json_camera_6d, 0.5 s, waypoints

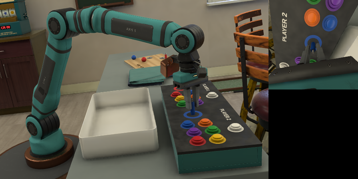R 198 50 991, 12 94 32, -88 25 -41, 20. Base. Camera 1238, -12 -94 -32
{"arm": {"position": [0.198, 0.050, 0.991], "rotation": [0.467, 0.226, -0.855, -0.876, 0.253, -0.411], "gripper": 0.020}, "base": [0.000, 0.000, 0.000]}

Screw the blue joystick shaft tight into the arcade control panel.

{"arm": {"position": [0.197, 0.050, 0.991], "rotation": [0.689, 0.150, -0.709, -0.714, 0.306, -0.630], "gripper": 0.000}, "base": [0.000, 0.000, 0.000]}
